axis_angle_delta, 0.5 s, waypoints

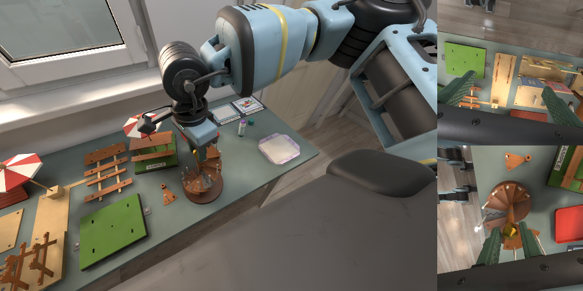R 421 -86 196, 0 0 -100, 97 24 0, 30. L 324 389 290, 0 0 -100, 0 100 0, 110. Base. Head -26 51. Camera 184 -33 520, 56 -27 -78, -43 -90 0

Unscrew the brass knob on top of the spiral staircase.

right position: 0.0 0.0 0.0; rotation: 0.00 0.00 -1.00 63.7
left position: 0.0 0.0 0.1; rotation: 0.27 -0.96 -0.02 0.1
base: 0.0 0.0 0.0
